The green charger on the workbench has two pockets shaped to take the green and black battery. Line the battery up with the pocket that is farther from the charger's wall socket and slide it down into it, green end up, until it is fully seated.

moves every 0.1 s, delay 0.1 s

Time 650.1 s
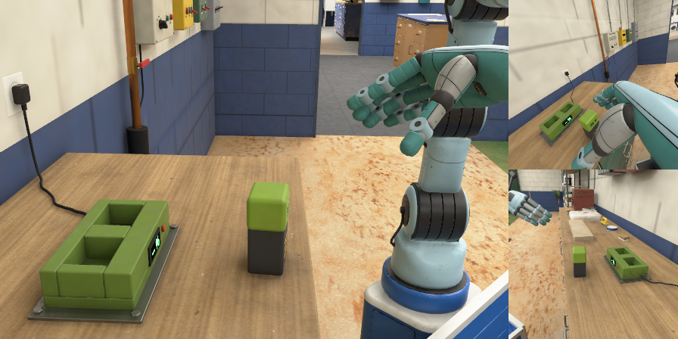C520 R541540403424564488476489596115t518487647i525624648m505625649r485625645l467623622e603500489

hold
R498501502501498499500t500503501i500496501m500496500r500496500l500497501
R495503505502495498500t500507501i500493501m500493500r500493500l500495503
R489506511505490496500t500510501i500491500m500490500r500490500l500493504
R482510518507484494500t500511500i500491500m500490500r500490500
R475513524510478492500t500505501i500499500m500499500r500495500l501495502
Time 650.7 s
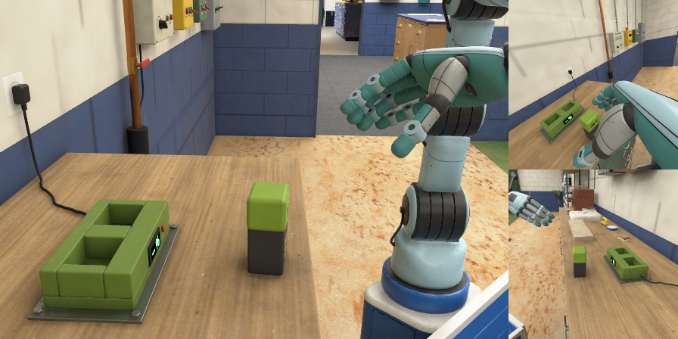C520 R538541405427566485468486594101t518496648i525615649m505616649r485616645l467617626e603500492

R470515528512474490500t500519501i500491501m500495500r500496500l500496502
R468516530513471489500t500501500i500497500m500497500l500499501
R468517531514470488500t500503500i500498500m500498500
R468518530514470489500t501516499i500491500m500493500
R467518530514470489500t500500499i500499500m500499500
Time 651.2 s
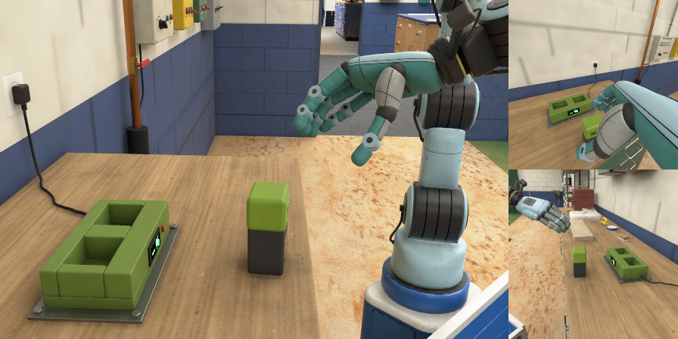C520 R527548415445579474435479573087t518505649i525609650m505611649r485611645l467610628e606498515

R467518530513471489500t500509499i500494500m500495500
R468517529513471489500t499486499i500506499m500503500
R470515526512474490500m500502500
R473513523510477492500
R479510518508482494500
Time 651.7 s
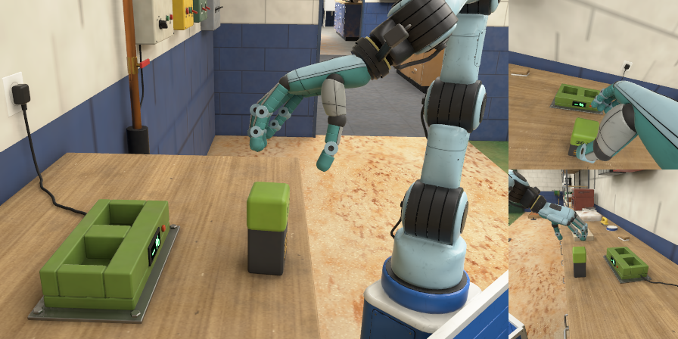C520 R513557428474593473406483530087t517504648i525608649m505609649r485610645l468610629e615500529

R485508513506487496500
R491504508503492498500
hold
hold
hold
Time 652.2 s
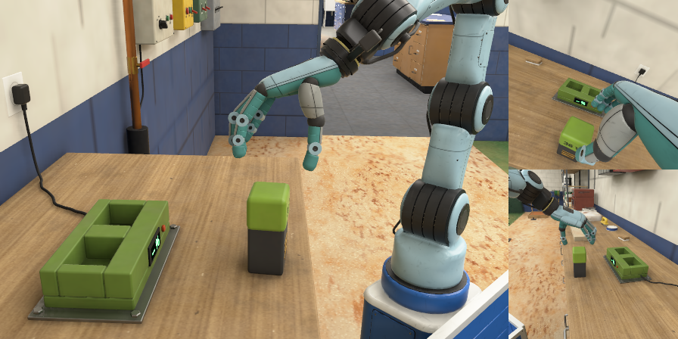C520 R508560432483596476402486514089t517502648i525609649m505609649r485610645l468610629e619500528

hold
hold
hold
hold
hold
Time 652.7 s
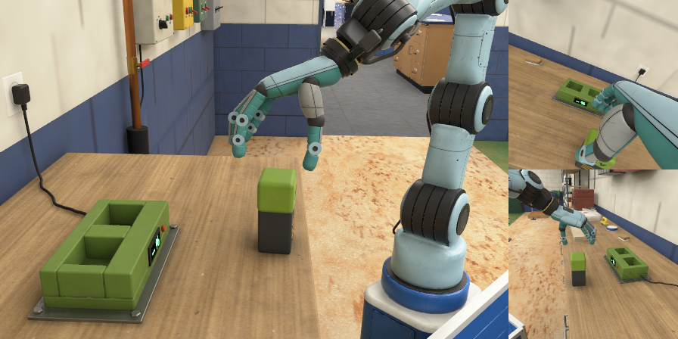C520 R508560432483596476402486514089t517502648i525609649m505609649r485610645l468610629e619500528

hold
R501500504501500500500
R502500509
R504500517502500500500
R506500525
R508500532502499500500
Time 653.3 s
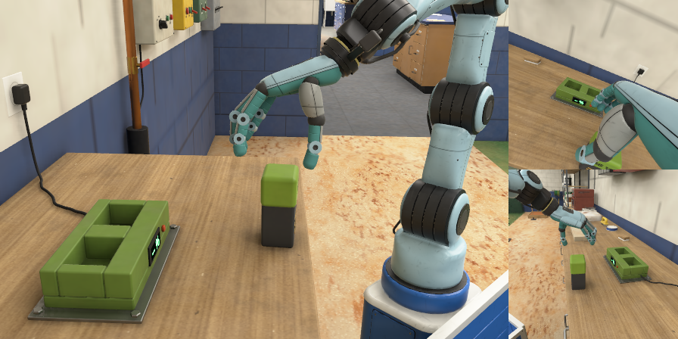C520 R509560435483596477402486514089t517502648i525609649m505609649r485610645l468610629e621501529

R509501536503499499500
R509500534
R508500529503500500500
R506500522502500500500
R504500514
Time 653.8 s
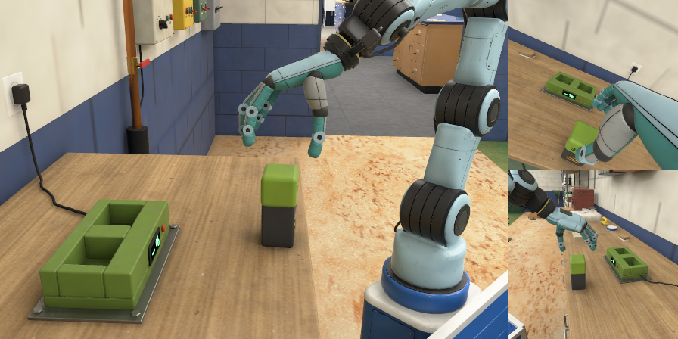C520 R512560449484597480402486513089t517502648i525609649m505609649r485610645l468610629e631503536

R502500508
hold
hold
hold
R500504499
